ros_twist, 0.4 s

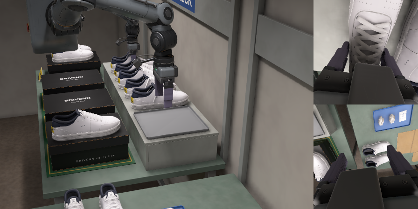R 331 -489 434, 0 0 -100, 0 -100 0, 94. L 473 622 194, 0 0 -100, -4 -100 0, 72. Base. Camera -51 -1732 1004, 25 87 -42, 96 -28 0

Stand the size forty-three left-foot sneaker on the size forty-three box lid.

right_twist: {linear: {x: 0.000, y: 0.000, z: 0.000}, angular: {x: 0.00, y: 0.00, z: 0.00}}
right_gripper: {position: 0.094}
left_twist: {linear: {x: 0.000, y: 0.000, z: 0.078}, angular: {x: 0.00, y: 0.00, z: 0.00}}
left_gripper: {position: 0.061}
cmd_vel: {linear: {x: 0.000, y: 0.000}, angular: {z: 0.000}}
